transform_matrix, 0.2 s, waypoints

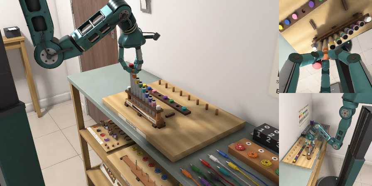R 364 -134 200, 0 -1 -100, -97 -23 0, 11, tips 0 -14 151, 13 8 152, -11 7 151. Base. Camera -360 -800 573, 67 60 -44, 65 -76 -5
matrix: 0.226 -0.974 0.001 0.364 -0.974 -0.226 -0.006 -0.134 0.007 0.000 -1.000 0.200; gripper: 0.011; thumb: 0.000 -0.014 0.151; index: 0.013 0.008 0.152; middle: -0.011 0.007 0.151
base: 0.000 0.000 0.000

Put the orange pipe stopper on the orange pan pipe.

matrix: 0.226 -0.974 0.001 0.364 -0.974 -0.226 -0.006 -0.134 0.006 0.000 -1.000 0.197; gripper: 0.037; thumb: 0.000 0.019 0.127; index: -0.027 -0.016 0.112; middle: 0.027 -0.015 0.114
